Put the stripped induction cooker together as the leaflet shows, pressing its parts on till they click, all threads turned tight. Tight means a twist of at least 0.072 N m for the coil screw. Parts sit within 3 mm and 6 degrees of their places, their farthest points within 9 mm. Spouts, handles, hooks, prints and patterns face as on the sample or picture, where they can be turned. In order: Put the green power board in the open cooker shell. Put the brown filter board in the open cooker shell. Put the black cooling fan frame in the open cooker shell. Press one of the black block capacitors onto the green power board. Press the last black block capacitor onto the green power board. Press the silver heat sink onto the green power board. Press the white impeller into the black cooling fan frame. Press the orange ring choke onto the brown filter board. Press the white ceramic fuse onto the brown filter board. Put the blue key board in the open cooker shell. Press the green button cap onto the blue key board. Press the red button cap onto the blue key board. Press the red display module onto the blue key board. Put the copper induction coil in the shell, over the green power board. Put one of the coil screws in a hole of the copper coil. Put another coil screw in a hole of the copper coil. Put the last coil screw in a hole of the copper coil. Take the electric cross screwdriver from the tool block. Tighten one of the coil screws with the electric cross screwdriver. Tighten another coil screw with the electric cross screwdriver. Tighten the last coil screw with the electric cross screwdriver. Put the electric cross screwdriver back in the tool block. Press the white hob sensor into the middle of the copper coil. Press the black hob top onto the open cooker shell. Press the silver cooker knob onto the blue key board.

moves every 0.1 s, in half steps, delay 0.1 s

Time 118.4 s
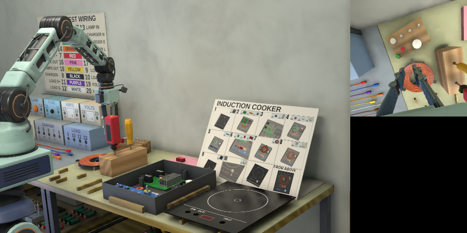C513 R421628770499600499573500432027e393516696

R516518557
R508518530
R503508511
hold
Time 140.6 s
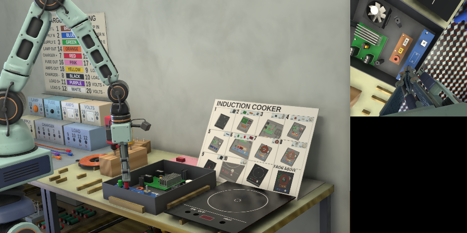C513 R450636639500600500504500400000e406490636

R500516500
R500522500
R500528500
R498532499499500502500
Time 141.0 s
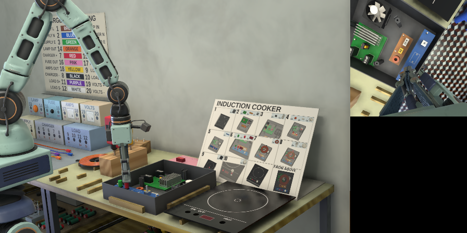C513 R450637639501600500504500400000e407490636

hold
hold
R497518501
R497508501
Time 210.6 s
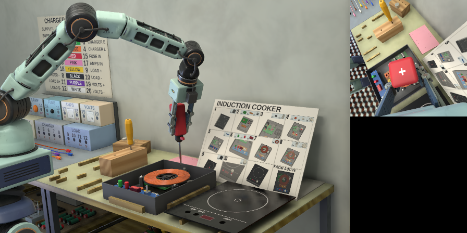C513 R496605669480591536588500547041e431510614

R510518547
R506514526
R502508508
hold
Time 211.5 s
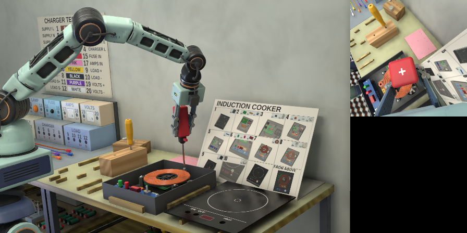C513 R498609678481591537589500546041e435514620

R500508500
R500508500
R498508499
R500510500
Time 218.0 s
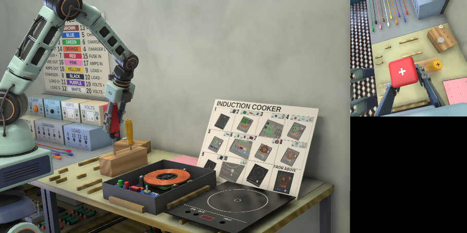C513 R431612717470591528568500573041e415495636

R500550500
R500532500
R501514498500500500500
hold
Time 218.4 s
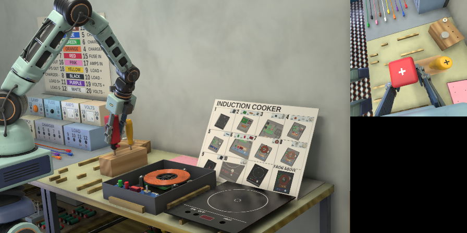C513 R431622717470591528568500573041e421500638

hold
hold
R498502499500500500521
hold
hold
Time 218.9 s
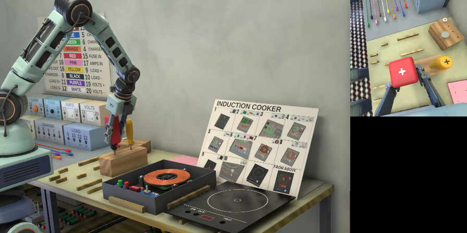C513 R431622716470591528568500573043e421500638

hold
hold
hold
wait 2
R500488500
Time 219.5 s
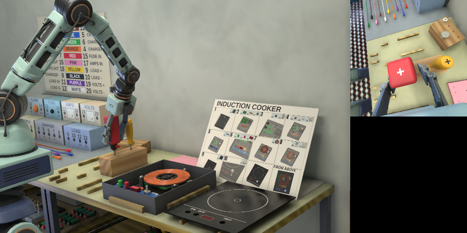C513 R431622716470591528568500573062e421500638

R500474500
R500452500
R500434500
R502414501
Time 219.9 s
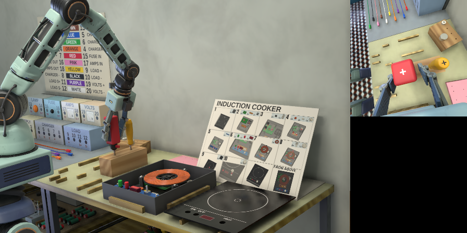C513 R431614716470591528568500573062e416496636

R501404503
R499398506
R499404518499502502500
R500434548493516501500
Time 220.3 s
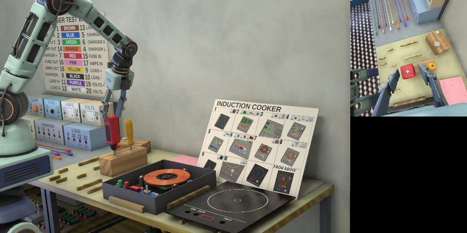C513 R431596717470591528568500573062e407490634

R500472576485530498465
R499514591483536497500
R500542592485538498500
R502554589488536498500
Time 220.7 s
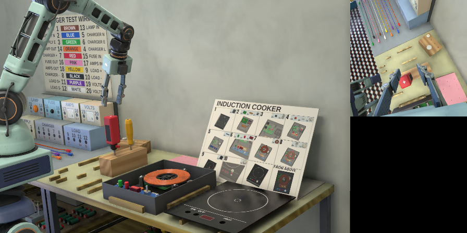C513 R431589731476594525580505559048e406491643

R501558591489536496500
R501558588490536494500
R501556588490536494500
R502558589490538494500
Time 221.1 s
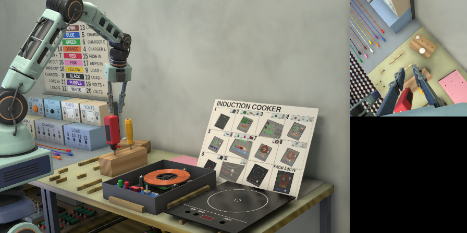C513 R431600750484597521593508535027e411499661

R502558589492538493500
R501558591493538492500
R502558586493536492500
R502562586493540492500
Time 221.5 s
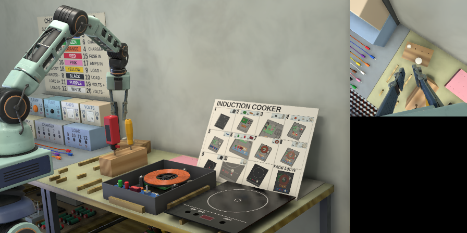C513 R432612770493598516600506507027e410511681

R502566582496542491500
R501566567497530494500
R503560548500516496500
R504548525
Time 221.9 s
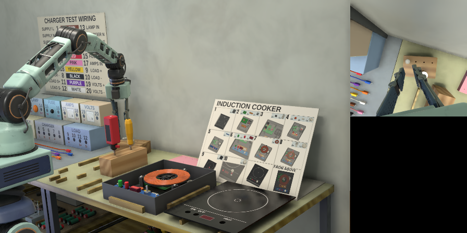C513 R432626787501599512598501480027e405529699

R502532513
R501514503
R502504501500500500500
hold
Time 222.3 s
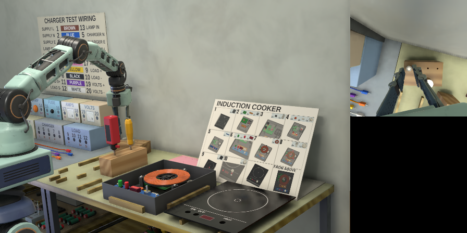C513 R432633790503599512597500477027e404535703

hold
R499492497
R499484497500502500500
R500480500500514500500
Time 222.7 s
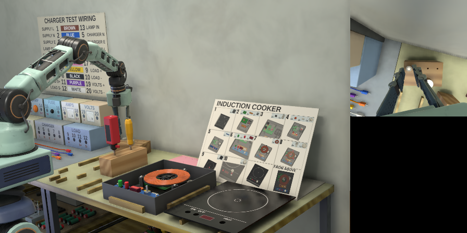C513 R432633790503599512597500477027e404535703

R499484502500530500500
R499490502500546500500
R500500500500556500500
R500508500500552500500
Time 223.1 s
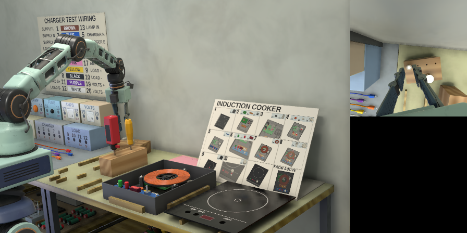C513 R432630790505599511591500458027e402533703

R499514502500542500500
R500516500500524500500
R500518500
R500512500
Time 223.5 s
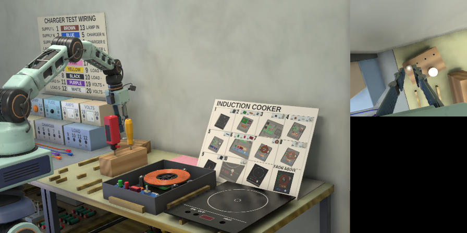C513 R432632790508599509573500432027e399535705

hold
hold
R498510499
R498522499
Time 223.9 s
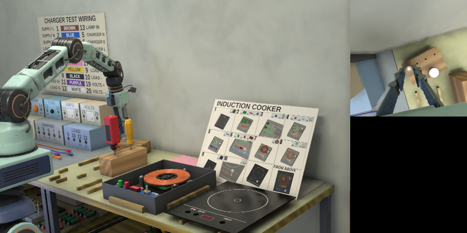C513 R432634790508599509573500432027e399536705

R498528499
R500524500
R500514500
hold
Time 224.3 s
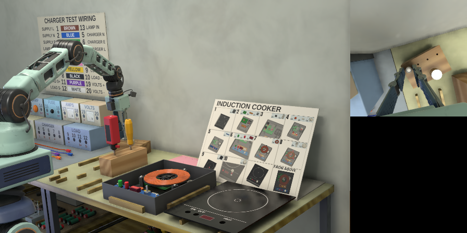C513 R432639790508599509573500432027e399538706

R500500500
R500500500500500500482
hold
hold
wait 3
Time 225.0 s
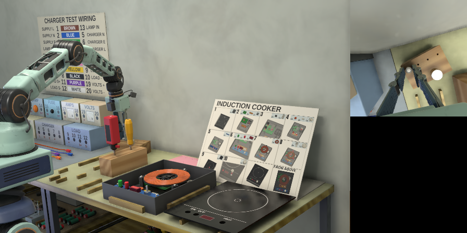C513 R432639790508599509573500432019e399538706

hold
hold
hold
hold
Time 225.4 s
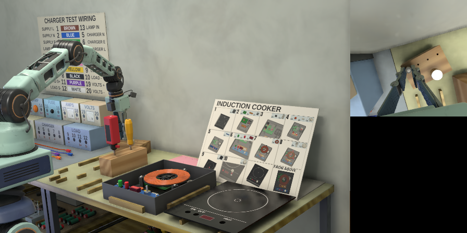C513 R432639790508599509573500432018e399538706

hold
hold
R500488500
R503474495
R516460477
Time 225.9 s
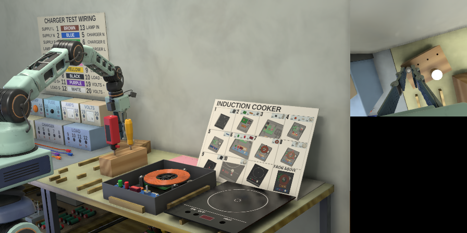C513 R432638790508599509573500432018e399538706

R530456455
R547468430e529440452
R558484414e535442446
R562496407e535450446
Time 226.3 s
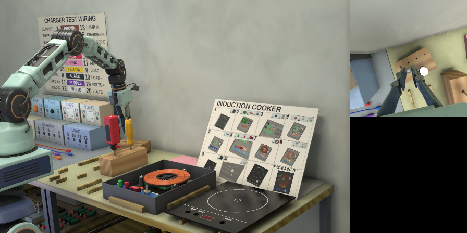C513 R438630781508599510573500432018e402527699

R560502407
R561504406
R563504405
R558504406
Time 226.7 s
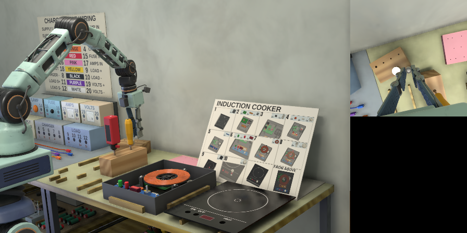C513 R453630758508599510574501432018e411515684

R553504403
R551502398
R548504399
R543504400
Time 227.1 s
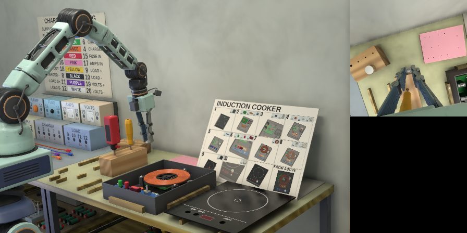C513 R463631739508599510574500432018e414510675

R539504395
R532502394
R530504391
R527504391
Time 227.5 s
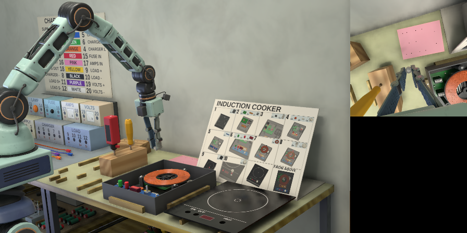C513 R471632716508599510574501432018e418505663

R524504389
R520504387
R517504390
R518504391
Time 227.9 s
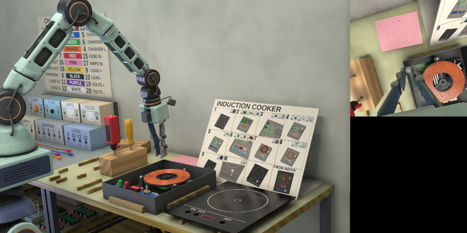C513 R477633692508599510574500432018e420501650

R517506393
R515510400
R513512416
R509516443
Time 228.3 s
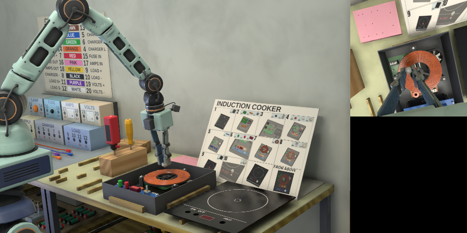C513 R480634669508599510574501432018e421500637

R505518471
R501512489
hold
hold
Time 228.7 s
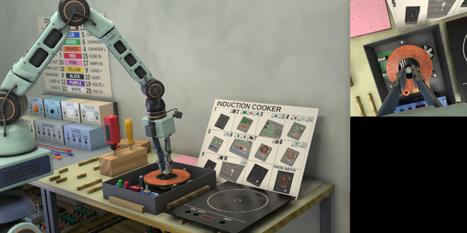C513 R481637661508599509574500432018e423501633

hold
R502502501
R502504501
R502508501
R500510500
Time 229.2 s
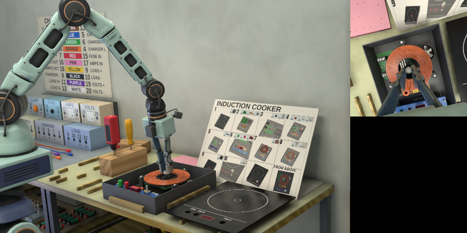C513 R482638661508599509574500432018e423501634

R500512500
R500510500
hold
hold
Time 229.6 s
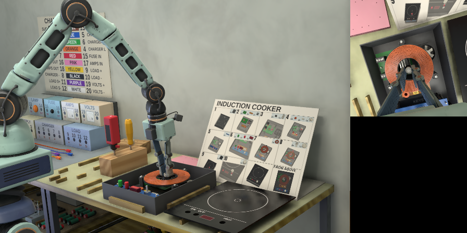C513 R481640661508599509574500432018e424502634

hold
R502508501
R502516501
R502524501
R502530501
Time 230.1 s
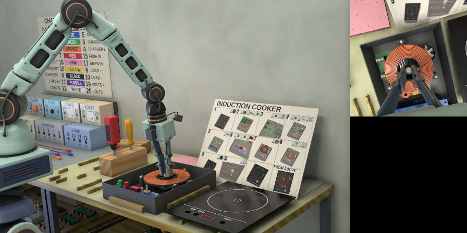C513 R482640661508599509574500432018e425503634

R502532501
hold
hold
R502518501
R500506500
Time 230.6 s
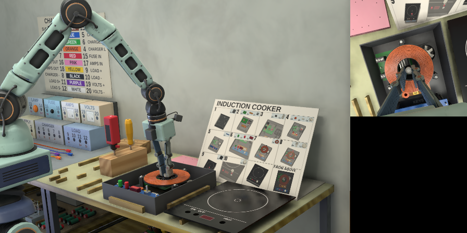C513 R481640661508599509574500432018e425503634

R500504500
R500502500500500500510
hold
hold
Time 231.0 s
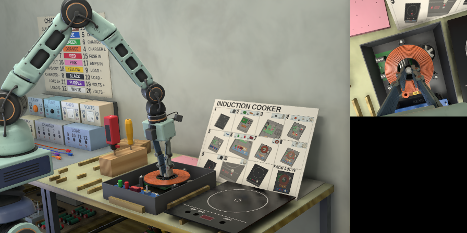C513 R481640661508599509574500432021e424502634

hold
hold
hold
R500488500
R501474498500502500500
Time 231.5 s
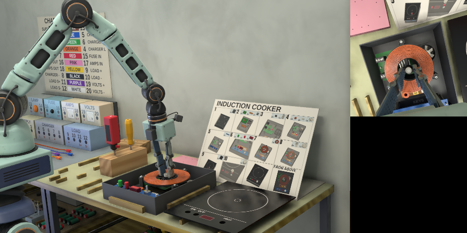C513 R482640661508599509574500432028e424502634

R502458480500504500500
R505450459503512499482
R508458433507536499500
R510476414512560502500
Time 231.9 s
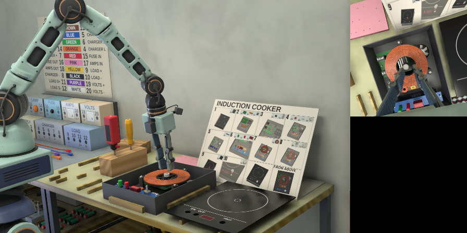C513 R482632657509599510570500429028e419498631

R513490399514570503500
R516496392517568503500e492498440
R513500388517566503500e494504437
R511502387519564504500e496508438
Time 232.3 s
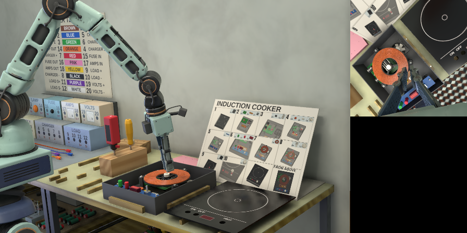C513 R485628636513598515530510405010e415496621

R512504394526558499500e491512419
R513506399533550491500
R511510400539544488500
R510512405543540485500
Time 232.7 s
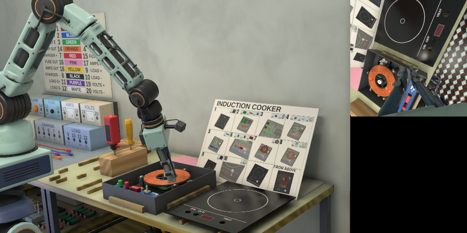C513 R488629610525593528484533407010e411500596

R509512404546538487500
R509512404548536488500
R511516407551534492500
R514522414552532493500
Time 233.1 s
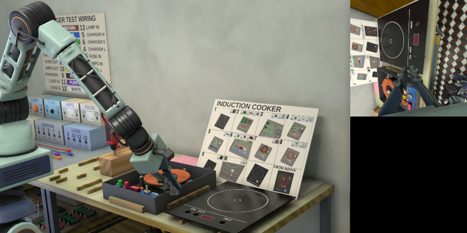C513 R489631592541579546467560427010e405510575

R519530435549522486500
R520538452542512478500
R524548465539506472500
R527552476537504468500
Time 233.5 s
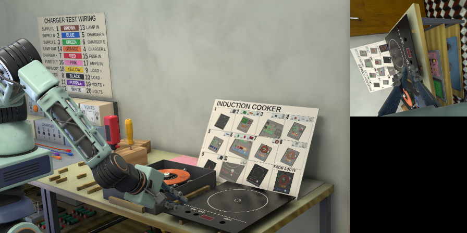C513 R493638577557553563464585461010e400534554

R528554484534502469500
R525548489530502471500
R517534494521502480500
R509522496513502489500
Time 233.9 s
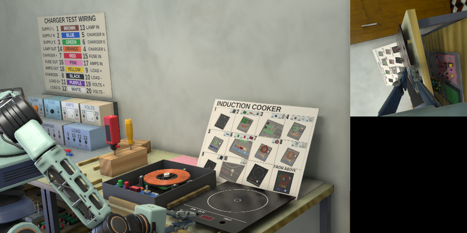C513 R499648572566521572485598485010e399568546

R505508498
hold
hold
hold
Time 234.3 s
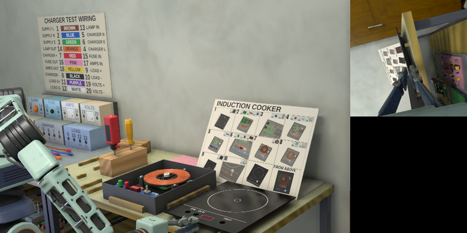C513 R500651571567514573490599491010e400576546

R504502505502500497500
R508504509506500494500
R511506513507500492500
R510504510506500494500
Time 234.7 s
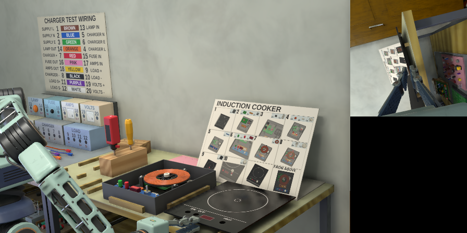C513 R501652573568510573492599493010e400580547

hold
R502500501
hold
R500500500501500498490
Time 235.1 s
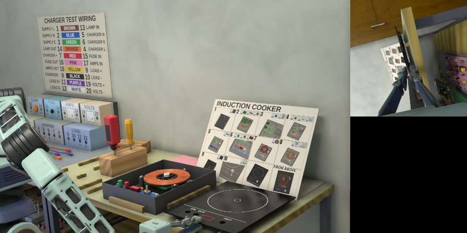C513 R502652574568507573495600495010e401582547

hold
hold
hold
hold
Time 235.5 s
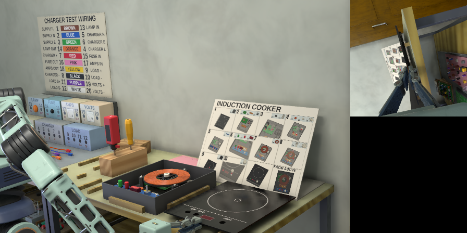C513 R502652574568506573496600496003e401583547

hold
R500502500499500502500
hold
hold
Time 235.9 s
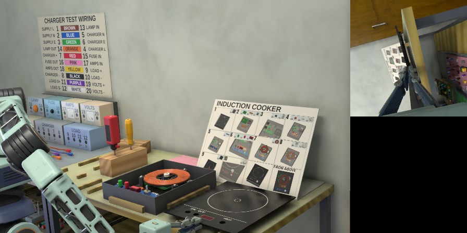C513 R502652574568506573495600496003e401582547

R492502491
R481502480
R464502461
R451504445500500500500
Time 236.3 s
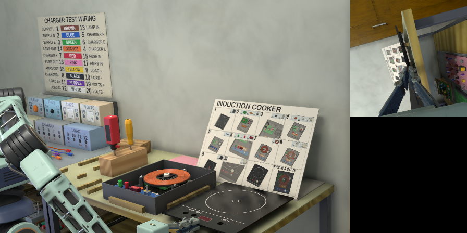C513 R500652572567506574495600496003e400582547

R447506440504502498500
R449512444504502498500
R464510459
R476506473501502498500
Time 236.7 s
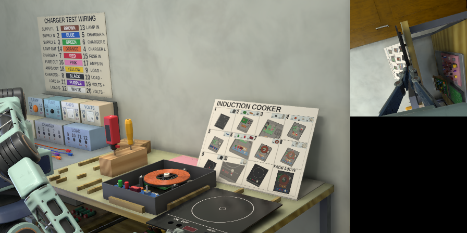C513 R489654559567504574497600497003e395587546

R490502490
hold
hold
R499502497500500500516
hold
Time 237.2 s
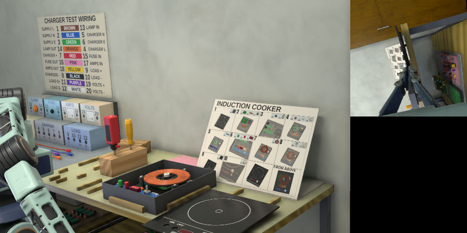C513 R487654557568503573498600498003e393589545

hold
hold
hold
R500502500504500498500
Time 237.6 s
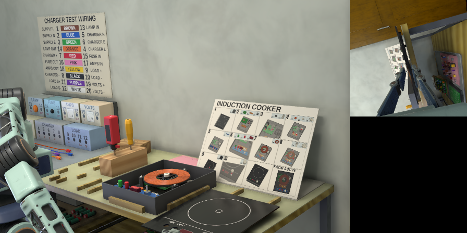C513 R487655557568503573498600498022e393589546

R500502500507500495500
R498506499513500489500
R501506498517500482500
R511506513516500484500
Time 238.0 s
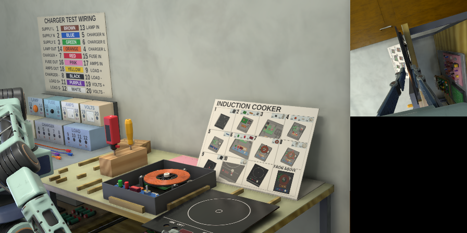C513 R486655557568494573504600505022e395600550

R524500527510502490500
R532494537
R536492539503500499500
R531492531
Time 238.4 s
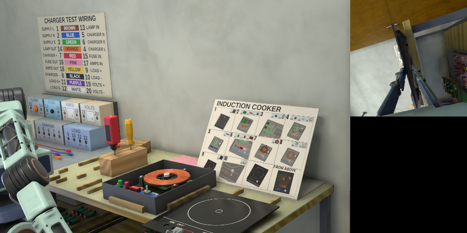C513 R491655562567485572510599511022e397604552

R519496520
R507498508
hold
hold
